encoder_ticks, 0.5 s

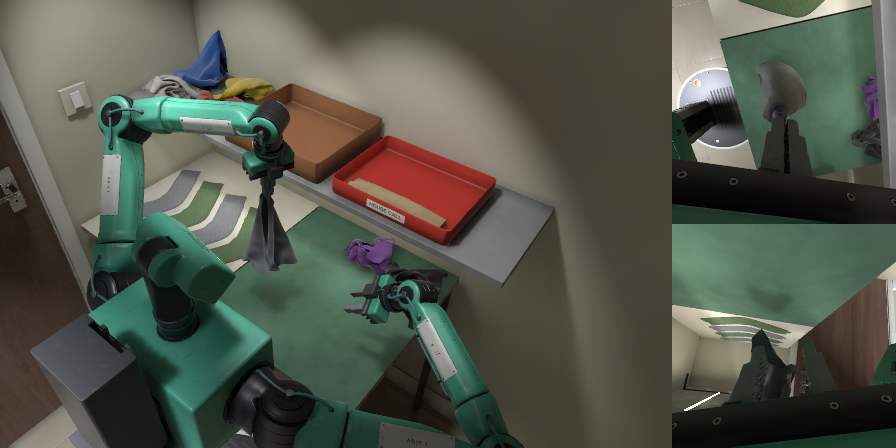R joints 75 64 -67 124 -58 60 -60, 453 -140 967, -6 79 -61, -93 -26 -25, 36. L joints 143 29 -99 101 -49 106 -42, 435 116 1209, 7 16 -98, 93 -38 0, 2. Torso joints 504. Base. Camera -263 -590 1960, 61 44 -66, 60 -80 3
2905,2778,1285,3460,1391,2727,1368,36,3672,2375,918,3197,1493,3250,1573,2,504,0,0,2048

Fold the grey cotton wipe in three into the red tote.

2833,2773,1294,3474,1457,2584,1409,34,3692,2377,881,3189,1517,3250,1684,0,504,0,0,2048
